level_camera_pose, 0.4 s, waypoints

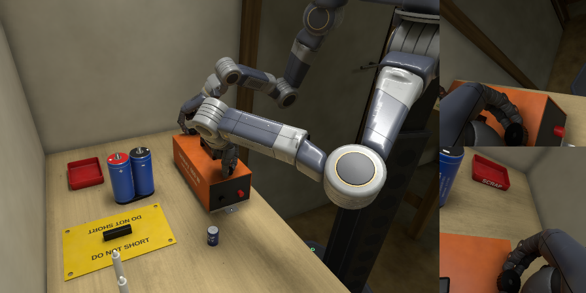R -80 485 915, 1 100 0, -99 1 10, 24, tips 16 27 124, 24 65 125, 6 67 125, -10 40 61, -21 39 55. L 35 485 686, 0 100 -1, -29 -1 -96, 23, tips 14 -28 124, 24 -65 125, 6 -66 125, -9 -40 61, -21 -40 55. Base. Camera 611, 1 51 86, 100 -3 0
R480621479501600500401501510024t500500500i500500500m500500500r500500500l500500500 L509621422500600499471499404023t500500500i500500500m500500500r500500500l500500500 B500500500

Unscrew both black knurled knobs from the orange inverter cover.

R480621479500600501432501427009t501524491i498489496m499489495r500501497l500501497 L509621422500600499560499420008t503484495i498507498m500508497r500499496l500500498
